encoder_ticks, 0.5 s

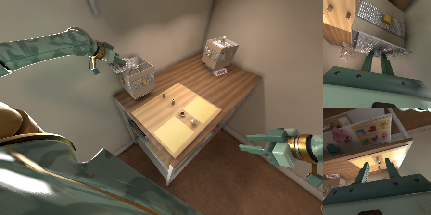R joints 31 39 -25 123 102 -107 13, 423 -145 167, 18 55 -81, -94 33 1, 46. L joints 85 93 -83 108 89 -47 -152, 508 497 258, 72 -5 -69, 9 100 1, 25. Torso joints 360. Base. Camera 124 38 572, 55 32 -77, 50 -87 0
2405,2487,1765,3445,3211,832,2193,46,3012,3101,1107,3274,3066,1508,321,25,360,0,0,2048

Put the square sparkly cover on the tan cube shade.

2406,2488,1765,3447,3213,832,2195,46,3086,2972,1037,3169,3034,1505,359,0,360,0,0,2048
